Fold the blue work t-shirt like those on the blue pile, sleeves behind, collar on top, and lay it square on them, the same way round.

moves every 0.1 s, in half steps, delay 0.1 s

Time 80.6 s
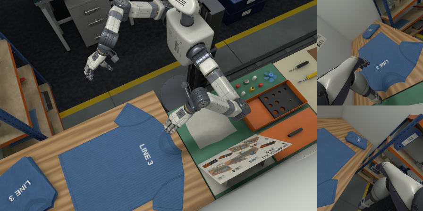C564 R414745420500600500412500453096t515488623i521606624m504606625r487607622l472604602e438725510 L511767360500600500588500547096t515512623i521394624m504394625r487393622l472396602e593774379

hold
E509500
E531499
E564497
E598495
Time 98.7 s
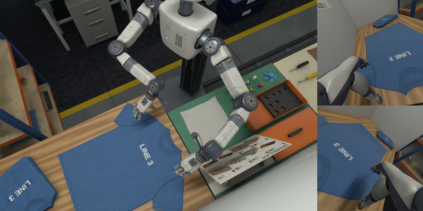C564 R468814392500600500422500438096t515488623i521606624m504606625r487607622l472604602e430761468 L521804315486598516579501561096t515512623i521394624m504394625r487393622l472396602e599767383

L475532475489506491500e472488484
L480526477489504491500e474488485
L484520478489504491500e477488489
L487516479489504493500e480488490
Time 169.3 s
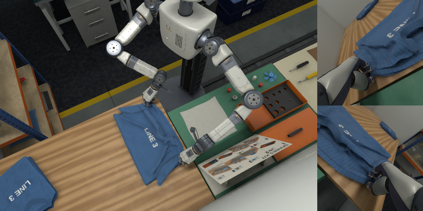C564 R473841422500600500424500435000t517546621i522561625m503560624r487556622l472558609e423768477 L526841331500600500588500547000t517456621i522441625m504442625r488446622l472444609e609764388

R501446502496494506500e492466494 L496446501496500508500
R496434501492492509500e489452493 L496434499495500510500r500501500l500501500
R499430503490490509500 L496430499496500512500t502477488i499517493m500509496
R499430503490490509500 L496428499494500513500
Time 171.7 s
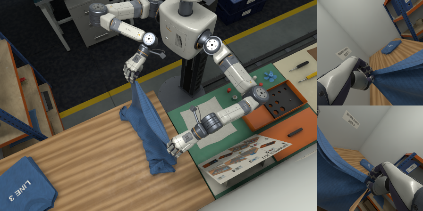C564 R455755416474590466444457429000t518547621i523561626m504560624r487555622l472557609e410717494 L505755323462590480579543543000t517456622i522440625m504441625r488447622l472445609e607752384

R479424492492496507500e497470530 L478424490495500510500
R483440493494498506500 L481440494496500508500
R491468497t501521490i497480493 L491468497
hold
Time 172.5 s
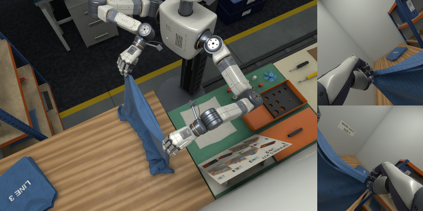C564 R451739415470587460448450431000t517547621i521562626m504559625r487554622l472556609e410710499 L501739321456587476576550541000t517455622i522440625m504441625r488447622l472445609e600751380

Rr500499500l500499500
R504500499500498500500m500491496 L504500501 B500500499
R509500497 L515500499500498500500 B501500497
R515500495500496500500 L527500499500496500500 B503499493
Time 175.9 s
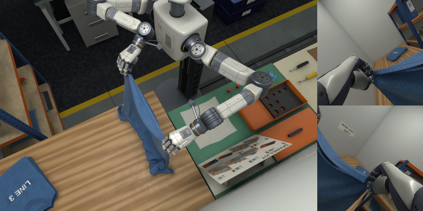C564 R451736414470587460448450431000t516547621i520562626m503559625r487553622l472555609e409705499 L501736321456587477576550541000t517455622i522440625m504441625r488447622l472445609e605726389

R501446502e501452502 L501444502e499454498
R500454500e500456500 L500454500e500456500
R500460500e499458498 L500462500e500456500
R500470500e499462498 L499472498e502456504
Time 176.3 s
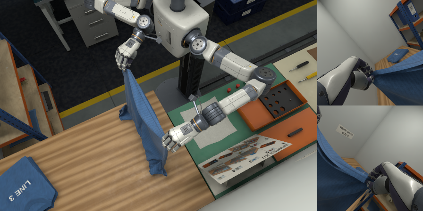C564 R451724415470587460448450431000t516547621i520562626m503559625r487553622l472555609e410693499 L501724322456587477576550541000t517455622i522440625m504441625r488447622l472445609e605715389

L500486500
hold
hold
hold
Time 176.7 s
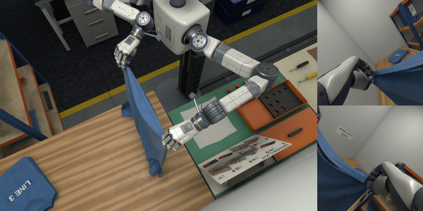C564 R451722415470586460448450431000t516547621i520562626m503559625r487553622l472555609e409691499 L501722322456587477576550541000t517455622i522440625m504441625r488447622l472445609e605711389

hold
hold
R487478498498502501500 L490480494499500503500
R474460494495502503500 L477460487498498505500
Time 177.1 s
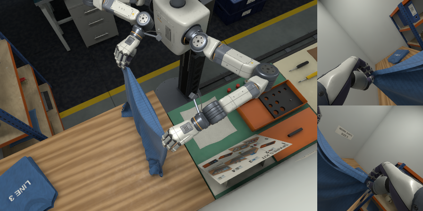C564 R451722415470587460448450431000t516547621i520562626m503559625r487553622l472555609e409691499 L501722321456587477576550541000t517455622i522440625m504441625r488447622l472445609e605711389

R463448491494504506500 L470450482497498506500
R463450491494504506500 L468450483496498505500
R463448491494504506500 L468448483495498507500
R466450492493504504500e498482522 L470448482495496507500
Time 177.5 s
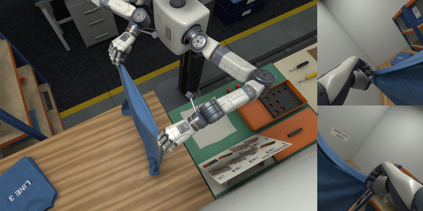C564 R445713413467584458448446433000t516547621i520562626m503559625r487553622l472555609e409689503 L496713319453585475574553541000t517455622i522440625m504441625r488447622l472445609e599715383

R466450492493504504500 L470450482495498507500
R467448493494504506500 L470450482497498506500
R466450492496504505500 L470450482497498506500
R463450491494504506500 L470448482497496506500
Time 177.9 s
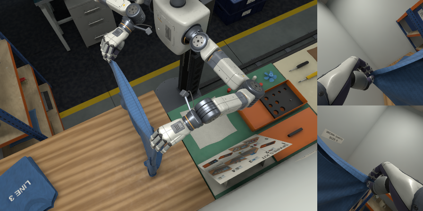C564 R438703411463581455448442437000t516547621i520562626m503559625r487553622l472555609e408686507 L490703315450582472571558540000t517455621i522440626m504441625r488447622l472445609e588724374

R464450493494504506500 L470450482494496506500
R467448493493502504500 L471450484494498506500
R467448493493502504500e503486514 L471450484497498506500
R466452492494504506500 L471450484497498506500
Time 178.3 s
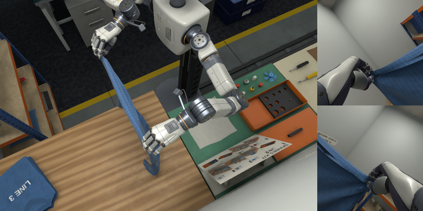C564 R431693409460579453449438440000t516547621i520562626m503559625r487553622l472555609e408684509 L483693311447579468568562540000t518455621i522440626m504441625r488447622l472445609e573729367

R464456488494504506500 L465456483495498507500
R463462482494506506500 L463460482495498507500
R461466478494506506500 L461466478495496507500
R461466478494506506500 L461466478495496507500
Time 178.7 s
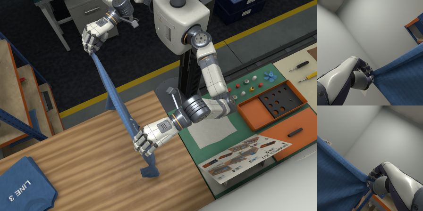C564 R423684407456575451449434444000t516547621i520562626m503559625r487553622l472555609e409682510 L477684308444575466564566539000t518455621i522440626m504441625r488447622l472445609e560727363

R462466480494504506500 L462466480495498507500
R463466482492504507500 L463464482495498507500
R463466482492504507500e506492494 L462466480495498507500
R462466480492506507500e510490492 L462466480495498507500
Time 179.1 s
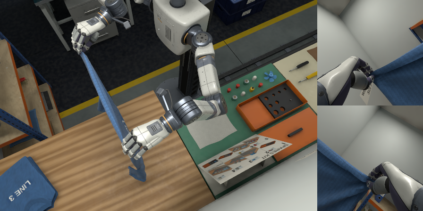C564 R415677402451572450450430449000t516547621i520562626m503559626r487553622l472555609e410682509 L469677303441572463561570538000t518455621i522440626m504442625r488447622l472445609e550724362

R462464477494506506500 L462466480495498507500
R463468479494504506500 L463468479495496507500
R465476483496502505500 L466476480
R469488485 L471488484
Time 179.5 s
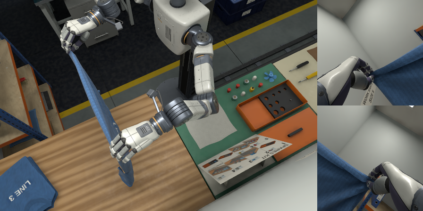C564 R407670398447568449451426453000t516547621i520562626m503559626r487553622l472555609e412680507 L461670299438567460556574537000t518454621i522440625m504443625r488447622l472445609e540720362

R472494486 L473492488498500501500
R474496487498500501500 L474496487
R474496487496500502500 L473496485499500503500
R473496485 L473496485499500503500
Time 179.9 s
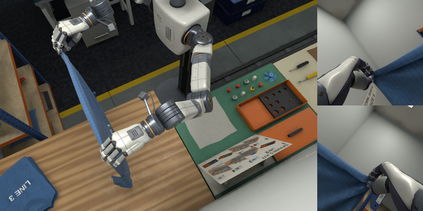C564 R401668395446566449452425454000t516547621i520562626m503559626r487553622l472555609e411681506 L455668296438566459556575536000t518454621i522440625m504443625r488447622l472445609e534717362

R472496486 L472496486
R472496486499500503500e503500494 L472494486498500501500
R473494488 L473496485
R474494487 L474494487499500503500
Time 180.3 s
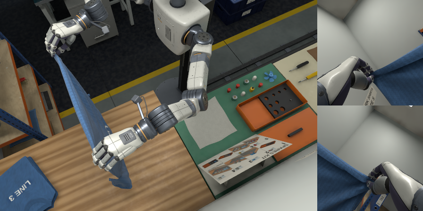C564 R396667392445565448452424455000t516547621i520562626m503559626r487553622l472555609e411683504 L449667293437566459555575536000t518454621i522440625m504443625r488447622l472445609e529714364

R474494487498500501500 L474494487
R476496486496500502500 L474496487498500501500
R484498491 L484498491
L494500497498498501500
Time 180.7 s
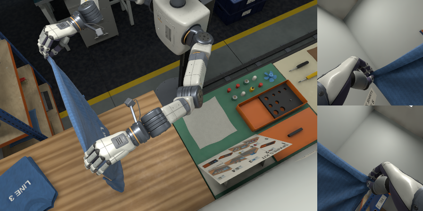C564 R391666389444564447453423456000t516547621i520562626m503559626r487553622l472555609e412684502 L444666290436565459554576536000t518454621i522440625m504443625r488447622l472445609e523709366

hold
hold
hold
hold
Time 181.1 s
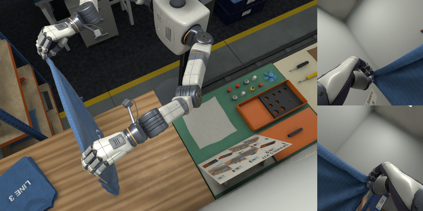C564 R390666388444564447453423456000t516547621i520562626m503559626r487553622l472555609e412684502 L443666290436564458554577535000t518454621i522440625m504443625r488447622l472445609e523709366

hold
hold
hold
R501498502
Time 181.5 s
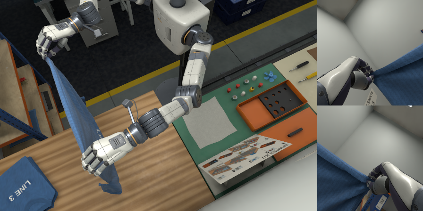C564 R390666388444564447453423456000t516547621i520562626m503559626r487553622l472555609e412684502 L443667289436564458554577535000t518454621i522440625m504443625r488447622l472445609e523709366

L501498502500502500500
hold
hold
L500500500
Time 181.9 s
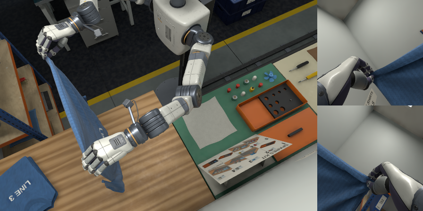C564 R390666389444564447453423456000t516547621i520562626m503559626r487553622l472555609e412684502 L443666290436564458554577535000t518454621i522440625m504443625r488447622l472445609e523709366

hold
hold
hold
hold
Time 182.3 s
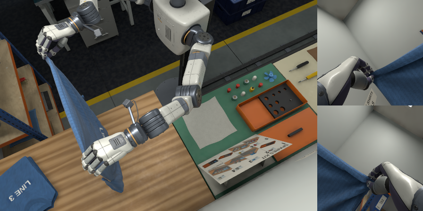C564 R390666389444564447453423456000t516547621i520562626m503559626r487553622l472555609e412684502 L443666290436564458554577535000t518454621i522440625m504443625r488447622l472445609e523709366

hold
hold
hold
hold
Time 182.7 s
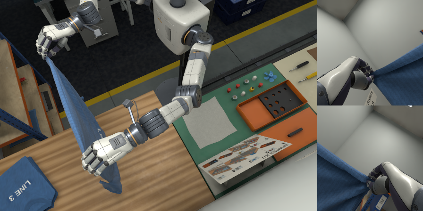C564 R390666389444564447453423456000t516547621i520562626m503559626r487553622l472555609e412684502 L443666290436564458554577535000t518454621i522440625m504443625r488447622l472445609e523709366

hold
hold
hold
hold
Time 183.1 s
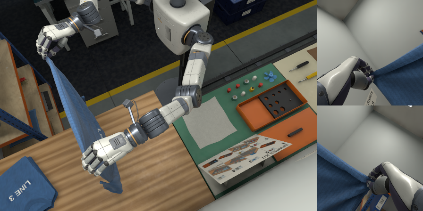C564 R390666389444564447453423456000t516547621i520562626m503559626r487553622l472555609e412684502 L443666290436564458554577535000t518454621i522440626m504443625r488447622l472445609e523709366

hold
hold
hold
hold
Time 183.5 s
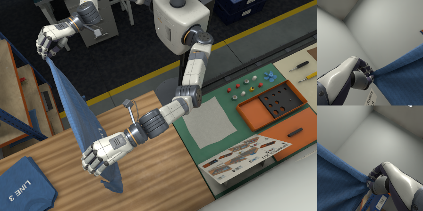C564 R390666389444564447453423456000t516547621i520562626m503559626r487553622l472555609e412684502 L443666290436564458554577535000t518454621i522440626m504443625r488447622l472445609e523709366

hold
hold
hold
hold
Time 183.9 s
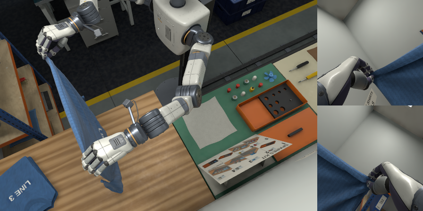C564 R390666389444564447453423456000t516547621i520562626m503559626r487553622l472555609e412684502 L443666290436564458554577535000t518454621i522440625m504443625r488447622l472445609e523709366

R495514498 L496514497
R488528495 L490528494
R484538493 L485538490
R486538492 L484538493
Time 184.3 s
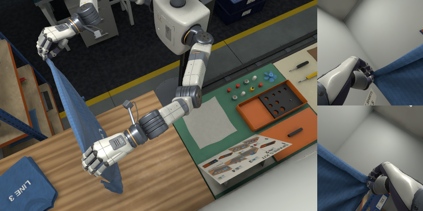C564 R388670388444564447454423456000t516547621i520562626m503559626r487553622l472555609e410686502 L442670289436564458554577535000t518454621i523440626m504443625r488447622l472445609e522712365

R496536497e491510505 L495534498e517526493
R507530505 L509528504
R516524509500500500500 L518526508
R519524510 L520524512
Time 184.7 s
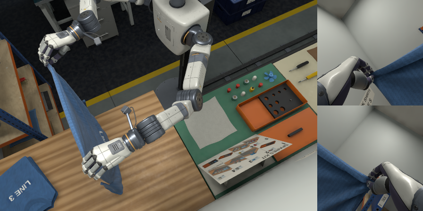C564 R388677388444564447454423456000t516547621i520562626m503559626r487553622l472555609e409689503 L441677289436564458554577535000t518454621i523440626m504443625r488447622l472445609e527718364

R523524513502500499500 L523524513502500499500
R527524515 L528522514
R530520518501500497500 L530520518501500497500
R534518520 L533520518501500497500
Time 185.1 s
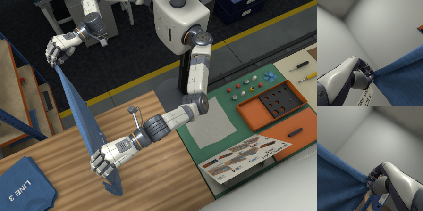C564 R392681390444564447453424456000t516547621i520562626m503559626r487553622l472555609e407690504 L445681291436565458554576536000t518454621i523440625m504443625r488447622l472445609e532723362

R536516519504500498500e498494508 L535518517
R535518517e499492507 L535520517504500498500
R532520517e501492506 L533520518
R533524518503500496500e498500505 L533522518503500496500
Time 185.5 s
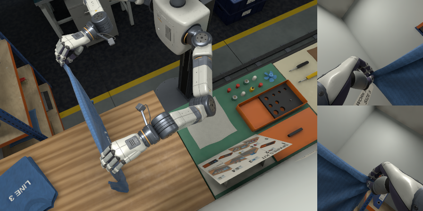C564 R399685393445566448452425455000t516547621i520562626m503559626r487553622l472555609e407689506 L452685294437566459555575536000t518454621i523440625m504443625r488447622l472445609e540728362

R537530521504500495500 L536530519503502496500
R539538522506498494500 L541540521503502494500
R542548522506498494500 L544548522505502493500
R542548522506498494500 L545548523505502493500
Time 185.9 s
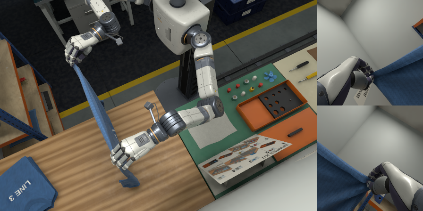C564 R406691397447568450451427453000t516547621i520562626m503559626r487553622l472555609e406690507 L459691298439568460557573537000t518454621i523440625m504443625r488447622l472445609e550732362

R542548522506498494500 L542548522505502493500
R540548523506496494500e496506505 L542548522505504493500
R540548523506496494500e497504504 L542546522505504493500
R542546522506496494500 L542546522503502494500
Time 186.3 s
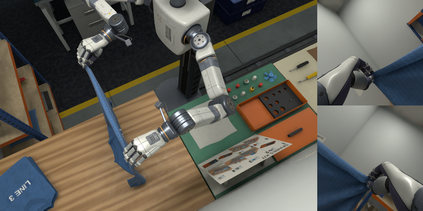C564 R414701402451572451449431449000t516547621i520562626m503559626r487553622l472555609e404692508 L468701303442573463561569539000t518454621i522440625m504443625r488447622l472445609e564735365

R543546524506498494500 L542546522503502494500
R545546523506498494500 L542548522505502493500
R542548522508496493500 L542548522505502493500
R541548521507496492500 L541546521505502493500
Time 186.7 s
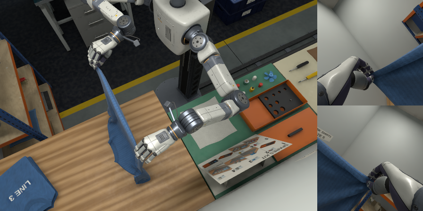C564 R423710407454576453448435445000t516547621i520562626m503559626r487553622l472555609e404694507 L477711307445576466565565540000t518454621i522440625m504443625r488447622l472445609e579733370

R540548523506498494500e502508487 L542546522505502493500
R542548522506498494500e502506487 L542546522505502493500
R543548524506496494500e502508487 L543548524505502493500
R542548522508496493500 L542548522505502493500
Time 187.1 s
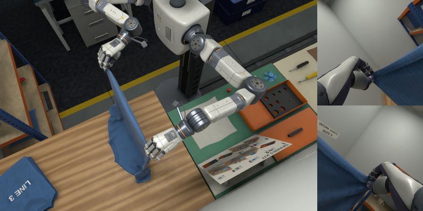C564 R431720411459579455446439442000t516547621i520562626m503559626r487553622l472555609e404697505 L485720312448580469569560541000t518454621i522440625m504443625r488447622l472445609e594717379

R539546522510498492500 L541548521506502490500
R538548520511498491500 L540548519508502489500
R540546519511496491500 L540546519507502487500
R541546521511496491500 L541546521507502487500
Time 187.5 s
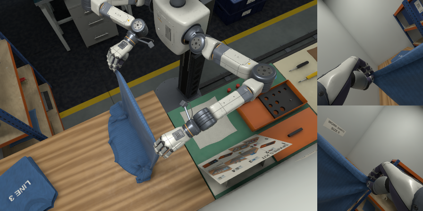C564 R440730416464584459445445437000t516547621i520562626m503559626r487553622l472555609e404700501 L493730317453584473573554542000t518454621i522440625m504443625r488447622l472445609e601707386

R542546522510498490500e506514478 L540546523508502486500
R540546523512498489500e509512479 L542546522508502486500
R541546521513496491500 L541548521507502487500
R541546521513496491500 L541548521507502487500
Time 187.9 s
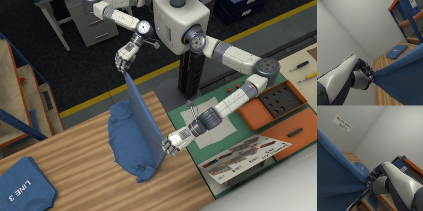C564 R448739420470589465443454432000t516547621i520562626m503559626r487553622l472555609e406703497 L502739321460589477577546544000t517454621i522440625m504443625r488447622l472445609e605705391

R541546521511496491500e513496479 L539546522507500487500
R539546522511498491500e516486480 L539546522508500486500
R539546522511498491500e515496478 L539546522508502486500
R541546521510498490500e511522474 L539546522507502487500
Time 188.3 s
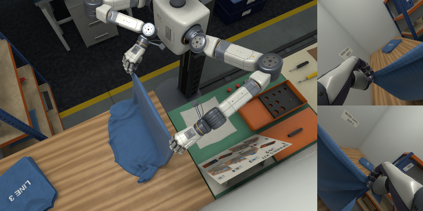C564 R457749425476593471442463427000t516547621i520562626m503559626r487553622l472555609e408703493 L510749325468593482581537545000t517454621i522440625m504443625r488447622l472445609e608703396

R540546519512496489500e512524475 L539546522507502487500
R538546520513496491500e513522474 L541548521507500487500
R539548522513496491500e519500476 L539546522508502486500
R539544522511498491500e519494476 L538542520507502487500
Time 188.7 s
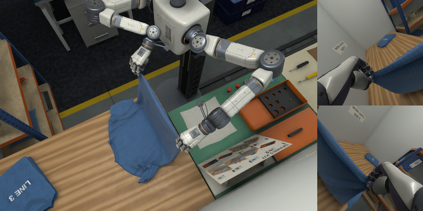C564 R465759429483596479441473424000t516547621i520562626m503559626r487553622l472555609e410708488 L518759330476596487584527546000t517454621i522440625m504444624r488447622l472445609e611702399

R526528513506498494500e515494485 L526528513
L512512505503500496500
R500500500
L497500499
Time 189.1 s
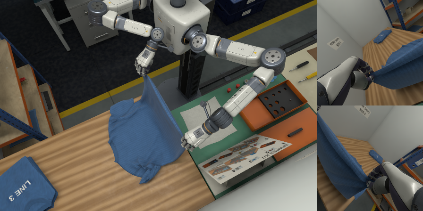C564 R471765432487598483442479422000t516547621i520562626m503559626r487553622l472555609e413707485 L524765333482598490586521546000t517454621i522440625m504444624r488447622l472445609e612701401

hold
hold
hold
hold
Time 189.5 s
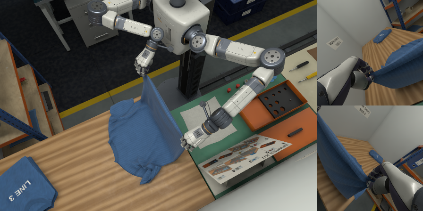C564 R470765432488598483442479422000t516547621i520562626m503559626r487553622l472555609e413707485 L524765333482598490586521546000t517454621i522440625m504444624r488447622l472445609e611701401

hold
hold
hold
L502500499
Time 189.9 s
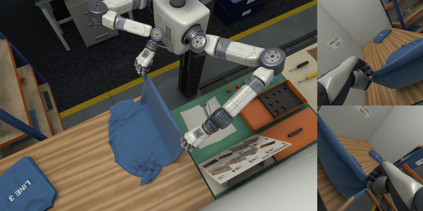C564 R470765432488598483442479422000t516547621i520562626m503559626r487553622l472555609e413707485 L524765333482598490586521546000t517454621i522440625m504444624r488447622l472445609e611701401

hold
hold
hold
hold
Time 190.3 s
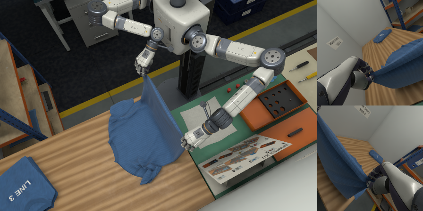C564 R470765432487598483442479422000t516547621i520562626m503559626r487553622l472555609e413707485 L524765333482598490586521546000t517454621i522440625m504444624r488447622l472445609e611701401

hold
hold
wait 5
R488516495 L488516495
R475532491 L476532490
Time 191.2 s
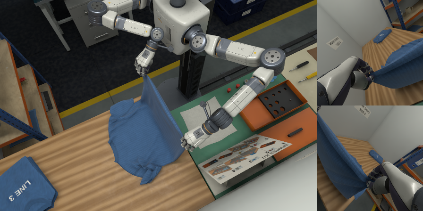C564 R470765432487598483442479422000t516547621i520562626m503559626r487553622l472555609e413707485 L524765333482598490586521546000t517454621i522440625m504444624r488447622l472445609e611701401

R465544487 L465542487
R464542485 L464542485
R464544484502502499500 L464544484500498500500
R462544480e485520515 L462544480
